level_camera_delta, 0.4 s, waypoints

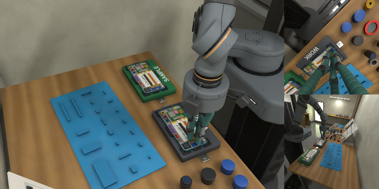R 145 604 496, 0 100 0, 42 0 -91, 12. Base. Camera 648, 0 67 74, 100 0 0

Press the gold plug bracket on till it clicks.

R500500501500499500488 B500501500
